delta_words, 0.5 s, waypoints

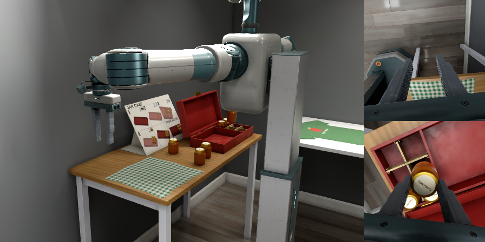R 324 518 2180, 0 100 -1, -89 0 -45, 51. L -275 400 1198, 0 100 0, -87 0 49, 46. Base. Camera 700, 0 26 96, 100 -1 0

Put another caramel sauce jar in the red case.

R right 3 down 43 away 7 tipaway 0 close 12 L right 0 B500500500
